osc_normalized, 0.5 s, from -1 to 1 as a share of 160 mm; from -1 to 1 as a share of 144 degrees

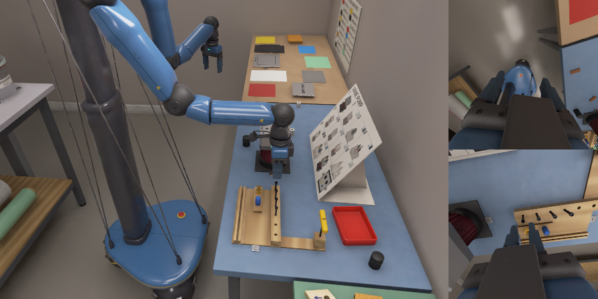R 581 -214 934, 0 0 -100, 6 -100 0, 24. L 239 515 1003, 0 0 -100, 88 -47 0, 77. Base. Camera 539 -1079 1650, -13 80 -59, 99 14 -3

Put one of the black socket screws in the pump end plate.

[0.002, 0.000, -0.239, 0.000, 0.000, 0.000, 0.49, 0.000, 0.000, 0.000, 0.000, 0.000, 0.000, -0.65, 0.000, 0.000, 0.000]
